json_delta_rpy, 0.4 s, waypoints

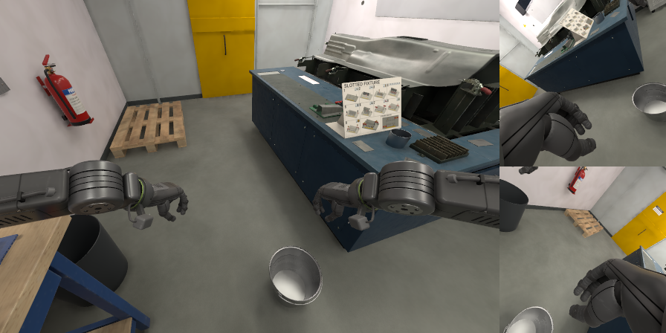R 420 -187 937, 0 0 -100, 87 50 0, 13, tips 13 27 105, 20 52 106, 5 52 105, -8 34 56, -18 33 50. L 421 182 937, 0 0 -100, -87 50 0, 13, tips 13 -27 104, 20 -52 105, 5 -52 105, -8 -34 56, -18 -33 50. Base. Head 0 40. Camera 135 -1 1332, 76 0 -64, 0 -100 0

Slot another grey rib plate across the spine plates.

{"right": {"position": {"x": 0.9, "y": 0.5, "z": -0.4}, "rotation": {"roll": -0.1, "pitch": 0.1, "yaw": 0.0}, "thumb": {"thumb_x": 0.2, "thumb_y": -0.2, "thumb_z": 0.0}, "index": {"index_x": -0.1, "index_y": 0.1, "index_z": 0.0}, "middle": {"middle_x": 0.0, "middle_y": 0.1, "middle_z": 0.1}, "ring": {"ring_x": 0.0, "ring_y": 0.0, "ring_z": 0.1}, "little": {"little_x": 0.1, "little_y": 0.0, "little_z": 0.1}}, "left": {"position": {"x": 1.0, "y": 0.5, "z": -0.6}, "rotation": {"roll": -0.1, "pitch": 0.0, "yaw": 0.0}, "thumb": {"thumb_x": 0.0, "thumb_y": 0.3, "thumb_z": -0.6}, "index": {"index_x": 0.0, "index_y": -0.2, "index_z": 0.1}, "middle": {"middle_x": 0.0, "middle_y": 0.7, "middle_z": -0.4}, "ring": {"ring_x": 0.0, "ring_y": 0.0, "ring_z": 0.4}, "little": {"little_x": 0.2, "little_y": 0.0, "little_z": 0.2}}, "base": {"forward": 49.3, "left": 32.6, "turn_left": -2.4}, "head": {"pan": 0.1, "tilt": 0.0}}
